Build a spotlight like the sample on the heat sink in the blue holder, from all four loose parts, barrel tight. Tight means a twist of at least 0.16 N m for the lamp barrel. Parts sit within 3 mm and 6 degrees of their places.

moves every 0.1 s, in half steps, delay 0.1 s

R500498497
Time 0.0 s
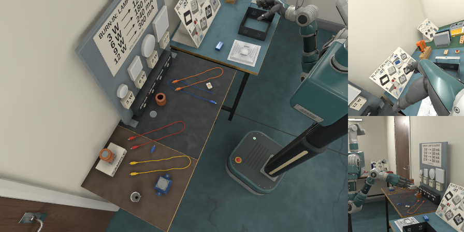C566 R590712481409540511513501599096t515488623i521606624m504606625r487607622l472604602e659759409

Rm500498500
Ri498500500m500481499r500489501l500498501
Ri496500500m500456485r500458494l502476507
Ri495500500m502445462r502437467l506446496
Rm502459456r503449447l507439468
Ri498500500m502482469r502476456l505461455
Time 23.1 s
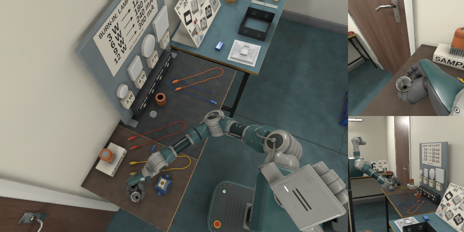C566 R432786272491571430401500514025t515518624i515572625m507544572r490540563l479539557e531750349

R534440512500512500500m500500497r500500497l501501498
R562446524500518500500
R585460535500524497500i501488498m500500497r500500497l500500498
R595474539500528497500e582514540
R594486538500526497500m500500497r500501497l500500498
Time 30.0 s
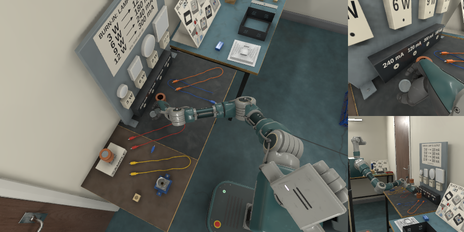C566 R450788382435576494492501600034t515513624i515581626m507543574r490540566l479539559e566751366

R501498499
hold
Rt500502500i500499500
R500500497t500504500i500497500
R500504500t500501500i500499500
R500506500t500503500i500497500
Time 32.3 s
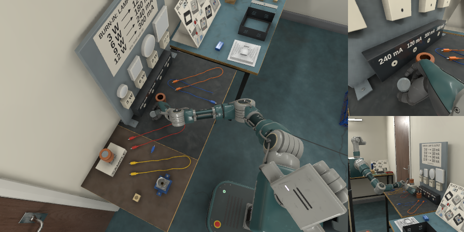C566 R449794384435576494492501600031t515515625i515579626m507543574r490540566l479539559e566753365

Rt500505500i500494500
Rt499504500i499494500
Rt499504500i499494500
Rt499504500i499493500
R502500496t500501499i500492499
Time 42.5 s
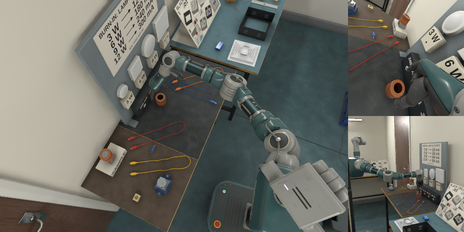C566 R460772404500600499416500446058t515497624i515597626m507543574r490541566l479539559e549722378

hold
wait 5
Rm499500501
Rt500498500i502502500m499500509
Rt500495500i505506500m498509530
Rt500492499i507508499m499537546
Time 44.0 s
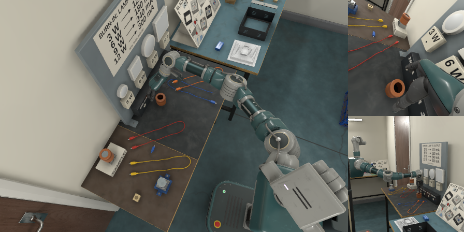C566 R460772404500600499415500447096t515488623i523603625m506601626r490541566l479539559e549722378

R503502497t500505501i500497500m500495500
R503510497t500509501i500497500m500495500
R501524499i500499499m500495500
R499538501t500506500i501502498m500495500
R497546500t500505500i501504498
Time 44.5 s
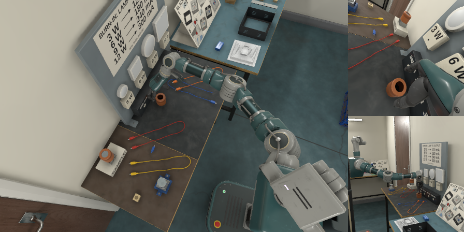C566 R460775404500600499415500447086t515496624i523596627m506600625r490541566l479539559e548723377

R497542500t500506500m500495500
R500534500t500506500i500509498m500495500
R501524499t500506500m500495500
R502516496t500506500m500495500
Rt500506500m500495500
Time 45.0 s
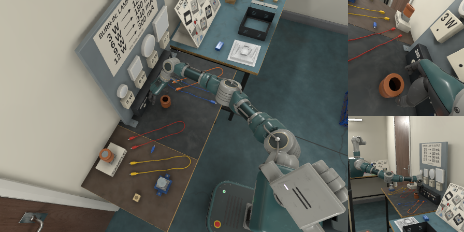C566 R459786405500600499416500446076t515505624i523601626m506591625r490541566l479539559e544726374

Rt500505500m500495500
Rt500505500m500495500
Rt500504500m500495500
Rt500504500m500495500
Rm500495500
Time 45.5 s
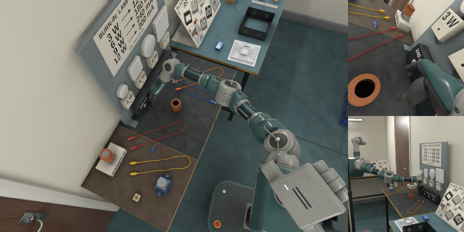C566 R459786405500600500416500447065t515513624i523602626m506583625r490541566l479539559e543727374

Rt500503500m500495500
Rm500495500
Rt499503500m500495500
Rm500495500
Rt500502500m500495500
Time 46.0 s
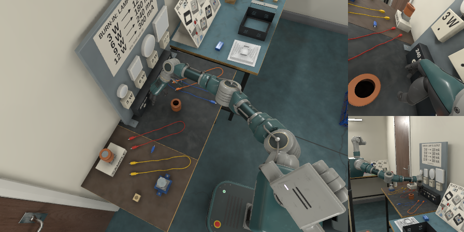C566 R459786405500600500416500447057t515516624i523602626m506575625r490541566l479539559e543727374

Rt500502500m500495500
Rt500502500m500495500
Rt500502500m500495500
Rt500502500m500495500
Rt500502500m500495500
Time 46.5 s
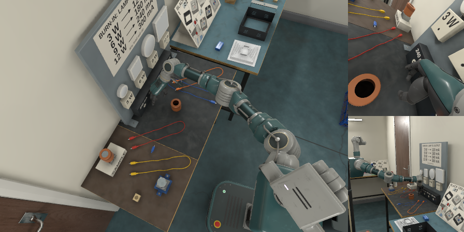C566 R459786405500600500416500447051t515519624i523602625m506568625r490541566l479539559e544726374

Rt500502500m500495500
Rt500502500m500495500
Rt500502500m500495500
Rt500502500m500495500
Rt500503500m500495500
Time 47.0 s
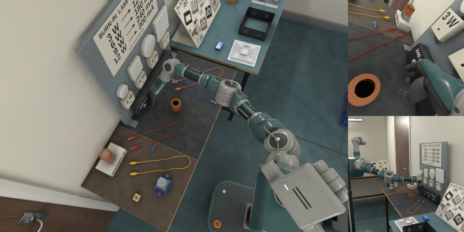C566 R459786405500600500416500447044t515522624i523602625m506560626r490541566l479539559e543726374

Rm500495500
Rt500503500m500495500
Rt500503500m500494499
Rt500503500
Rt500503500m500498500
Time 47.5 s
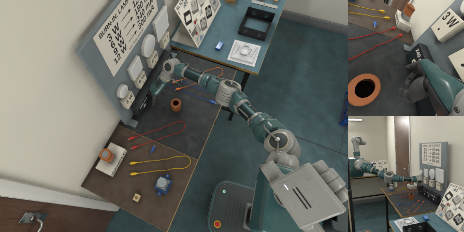C566 R459786405500600500416500447036t515526624i523602625m506552625r490541566l479539559e543726374

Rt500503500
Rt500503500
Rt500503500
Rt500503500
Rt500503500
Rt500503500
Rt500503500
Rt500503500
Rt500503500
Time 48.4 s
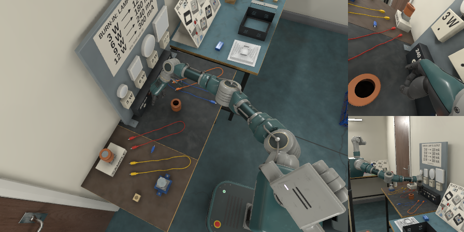C566 R459786405500600500416500447027t516534624i523602625m506551625r490541566l479539559e543726374

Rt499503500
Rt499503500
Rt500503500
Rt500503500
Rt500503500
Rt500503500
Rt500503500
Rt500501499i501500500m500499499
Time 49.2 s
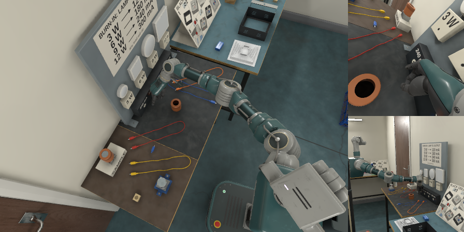C566 R459786405500600500416500447021t515540625i523602625m506551626r490541566l479539559e543726374

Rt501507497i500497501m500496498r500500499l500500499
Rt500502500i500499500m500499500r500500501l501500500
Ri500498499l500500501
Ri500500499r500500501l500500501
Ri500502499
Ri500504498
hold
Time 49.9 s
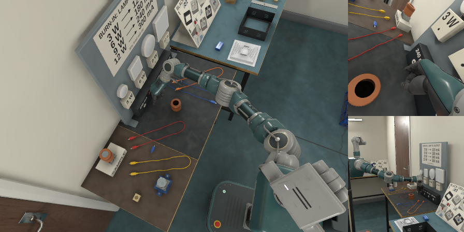C566 R459786405500600500416500447016t516542625i523595627m506551626r490540566l479539560e543726374

Rt500504498i500507498m500497498r500500499l500500499
Rt501511495i500503499m500494496r500500497l500500498
Rt501518492i500498500m499491494l501500497
R509494495t500511495m499496497l501500498
R516488491500498500500t498486503i501502500m501516503r500500501l501500500e518494510
R529482487500492500500t497458506i501508498m501541504r500500502l500500502
R542474480500486500500t498450504i501506497m501545502
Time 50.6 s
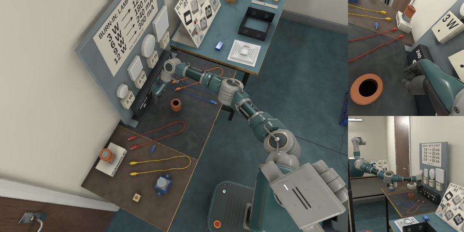C566 R461785404500600500416500445015t517544623i523592628m506556626r490540564l479539558e546726375

R554472473500482500500t499461499m499530498
R563472471500478500500m499513498
R562480469500478500500
R554490473500482500500
R542496480499488501500
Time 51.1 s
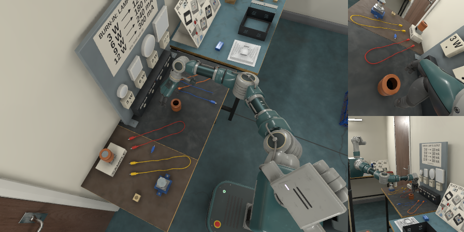C566 R476779398500600500427500431084t515497624i524597625m506596626r490540566l479539559e563725381

R529498484497492500500
R517500489
R509498495500500500500
R503498497
hold
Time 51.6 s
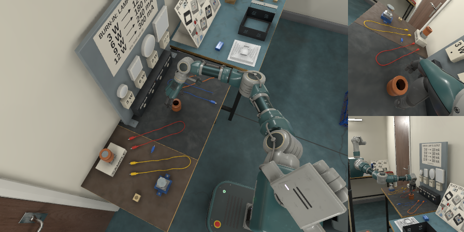C566 R482779395500600499431500428085t515497624i524597625m506596626r490540566l479539559e570724382

hold
hold
R502508496t500504500i500497500m500498499
R502516496t500506500i500494500m500496499
R500524494t500506500m500495500
R499528496t500506500i500494500m500495500
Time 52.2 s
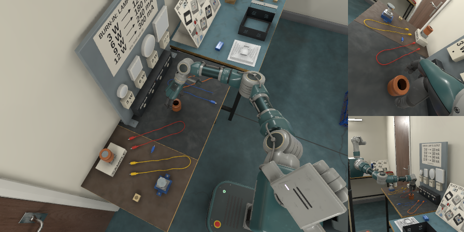C566 R482782395500600499431499428076t515501624i524592625m506593625r490540566l479539559e570724382

R502524496t500506500i500494500m500495500
R503516497t500506500i500494500m500495500
Rt500505500i500494500m500495500
R500500497t500505500i500495500m500495500
Rt500505500i500495500m500495500
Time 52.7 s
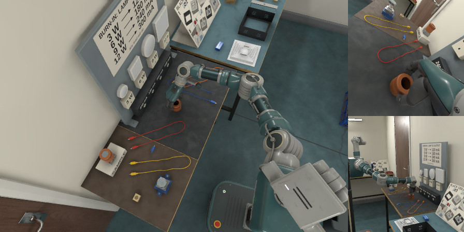C566 R482787395500600499431499428060t515509624i524584625m506585625r490540566l479539559e569727381

Rt500504500i500495500m500495500
Rt500499500i500495500m500495500
Ri500499500m500495500
Rt500501500m501500500
Rt501511500i500497500m500499500r500500499l500500499
Rt501519498i499493499m500495499r500500497l500500497
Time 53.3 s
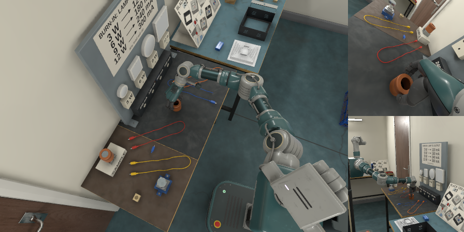C566 R481787395500600499431499428054t515510624i524579625m506579625r490540566l479539559e569727381

Rt501522497i499490499m500491498
Ri499489499r500500497
Rt501520496i499487498m500489497r500500497l501501498
R503496497l501501498
R503484497t502520497r500500497l501501498e498488504
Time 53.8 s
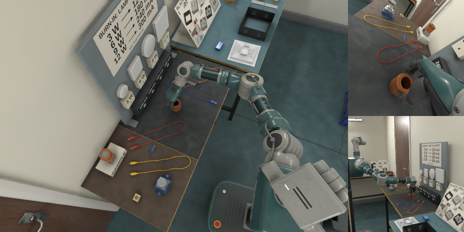C566 R481787395500600499431499428050t515514624i524579625m506579625r490540561l479540555e569727381

R502468496500498500500t502521497r500500497l500500498
R500446486500492500500
R498430472500484500500i498489499r499501498l500500498
R493426449500468500500
R489432428500450500500
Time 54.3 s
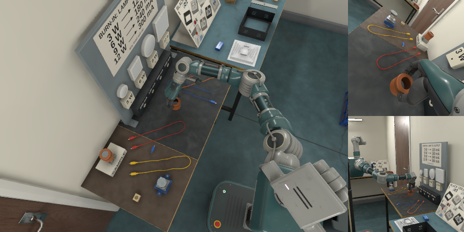C566 R481774391500600499437499422050t515513624i524578625m506579625r490541558l479540552e569722382

R487446411500442500500m500490498r500501499l500501499
R486458401500440500500
R486470398500438500500
R484478396499438499500r500501499l500501499e435506481
R486484395499440499500e433506478
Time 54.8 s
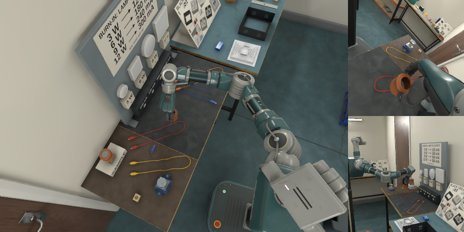C566 R477762366500600500488500401050t515513624i524578626m506579625r490542557l478541551e558723380

R486484395500440500500e430508473
R486486395500440500500e427506467
R484486393497440500500e426488468
R483486395497440500500e424468470
R483484395500440500500e420454465
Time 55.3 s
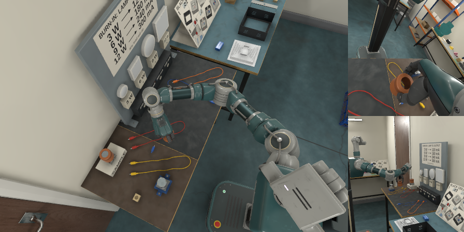C566 R473759338500600499544499410050t515513624i524578626m506579625r490542556l478542551e539723373

R484486393500440500500e422452458
R484488393499440501500e418450448
R486490395499440501500e421450440
R486492395500440500500e421442429
R487500396500446500500e429450422
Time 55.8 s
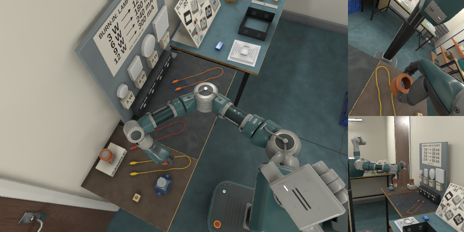C566 R469756310501600499586499449050t515513624i524578626m506579625r490542556l478542551e517710360

R487506402500454500500e436460418
R488516418499470501500e454476431
R490520437499486501500e469496447
R495520460
R499520476
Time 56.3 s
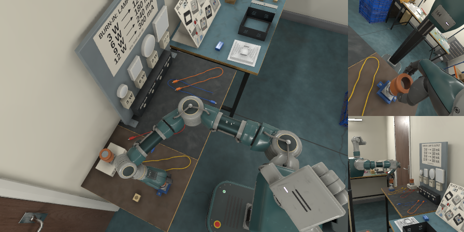C566 R465760288501600499597499477050t515513624i524578626m506579625r490542556l478542551e502700341

R502510487
hold
hold
R501500499
hold
hold
